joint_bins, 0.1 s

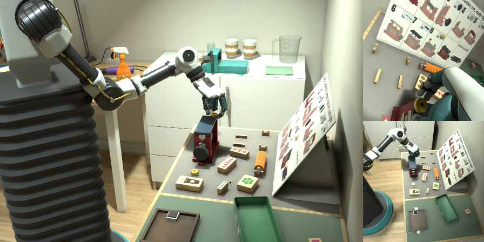R joints 28 -9 79 -39 -88 58, 546 -253 134, 0 2 -100, 49 -87 -1, 31, tips 15 23 124, 24 70 125, 6 70 125, -10 40 63, -21 40 56. Torso joints 424. Base. Camera -113 -1438 728, 37 83 -42, 90 -42 -4

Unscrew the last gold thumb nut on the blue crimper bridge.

142 129 104 129 110 169 83 128 128 128 128 128 128 128 128 128 128 128 129 128 128 128 128 128 128 128
